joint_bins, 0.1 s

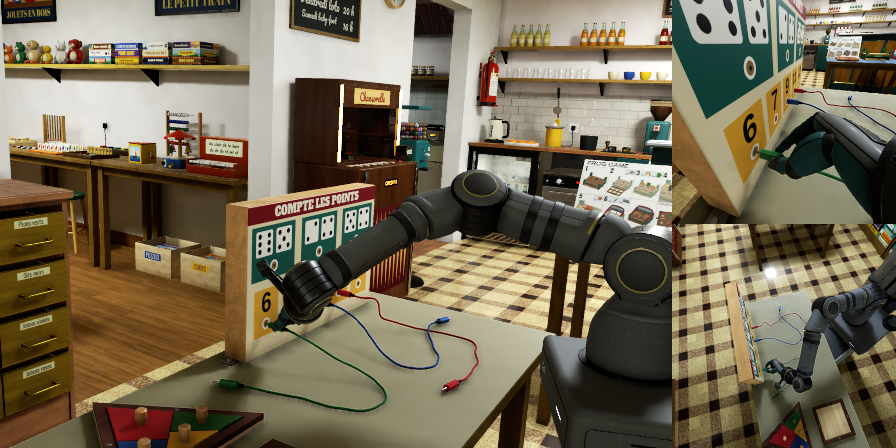R joints 21 72 56 74 70 -92 2, 626 -52 65, 64 -29 -71, -42 -91 0, 1, tips 13 30 104, 14 49 105, 5 38 53. Torso joints 484. Base. Camera 345 946 457, 18 -96 -19, -98 -20 4

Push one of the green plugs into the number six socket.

124 131 128 120 129 126 127 0 128 128 128 128 128 128 128 128 128 128 128 128 128
